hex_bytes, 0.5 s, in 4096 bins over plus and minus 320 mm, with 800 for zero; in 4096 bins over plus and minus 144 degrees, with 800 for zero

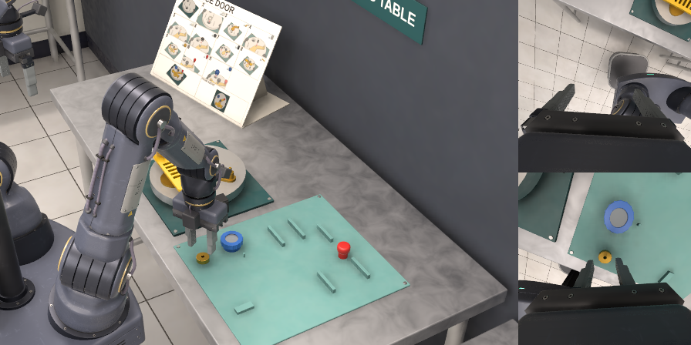R -117 1119 1231, 0 100 0, 87 0 -49, 40. L -538 863 1495, 0 100 0, 70 0 -72, 110. Base. Camera 1172, 0 60 80, 100 -1 0

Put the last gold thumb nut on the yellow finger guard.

8058018D58007FE7C7D128037FF801800800800000800800800
